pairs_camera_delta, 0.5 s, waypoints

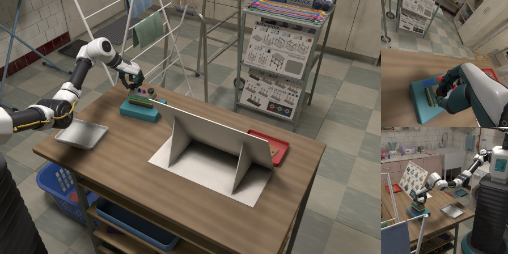R -243 -174 1534, -1 76 65, 93 -23 28, 20, tips 13 29 124, 24 63 125, 7 64 125, -10 42 56, -22 41 51. Base. Camera 993, -1 -76 -65

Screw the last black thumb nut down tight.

position x=+0 y=-2 z=-1 rotation rx=-0.2 ry=-1.0 rz=-1.9 grip=+11 thumb thumb_x=+0 thumb_y=-5 thumb_z=+0 index index_x=+0 index_y=+6 index_z=+0 middle middle_x=+0 middle_y=+6 middle_z=+0 ring ring_x=+0 ring_y=-1 ring_z=+0 little little_x=+0 little_y=+0 little_z=+0 | base forward=+0 left=+0 turn_left=+0.0
